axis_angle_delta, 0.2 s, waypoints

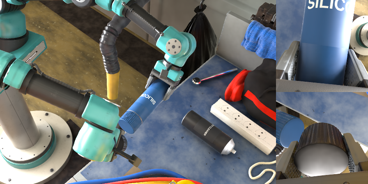R 763 -167 939, -2 52 -86, 9 -85 -52, 66. L 792 102 918, -18 -56 -81, -98 18 9, 67. Camera 1028 -555 1762, -27 57 -78, 89 45 1

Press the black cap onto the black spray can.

right position: -0.3 -2.8 2.1; rotation: 0.99 0.00 0.17 9.1; gripper: 5.6
left position: 0.2 -5.1 -0.6; rotation: -0.43 0.13 0.89 0.9; gripper: 5.8
